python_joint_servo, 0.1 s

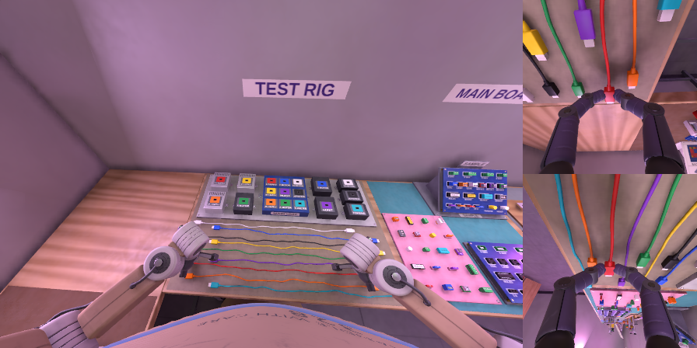R joints -4 30 -37 110 1 -107 40, 231 -352 834, -2 -47 -88, 100 -5 0, 9, tips 0 -14 145, 0 12 146. L joints 4 19 -42 106 3 -108 35, 268 257 834, 2 34 -94, -100 6 0, 9, tips 0 13 145, 0 -13 146. Torso joints 625. Base. Head 0 48. Camera 92 0 1492, 67 0 -75, 0 -100 0
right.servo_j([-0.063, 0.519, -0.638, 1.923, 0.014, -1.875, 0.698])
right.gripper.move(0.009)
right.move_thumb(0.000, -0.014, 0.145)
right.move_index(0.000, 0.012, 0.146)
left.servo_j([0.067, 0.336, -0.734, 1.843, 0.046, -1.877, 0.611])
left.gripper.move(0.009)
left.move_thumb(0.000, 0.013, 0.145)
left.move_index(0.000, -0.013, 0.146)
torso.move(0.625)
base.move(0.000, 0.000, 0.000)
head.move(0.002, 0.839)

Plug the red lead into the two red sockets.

right.servo_j([-0.061, 0.518, -0.636, 1.927, 0.013, -1.882, 0.695])
right.gripper.move(0.000)
right.move_thumb(0.000, 0.005, 0.136)
right.move_index(0.000, -0.016, 0.130)
left.servo_j([0.071, 0.334, -0.733, 1.844, 0.045, -1.884, 0.610])
left.gripper.move(0.000)
left.move_thumb(0.000, -0.006, 0.136)
left.move_index(0.000, 0.017, 0.130)
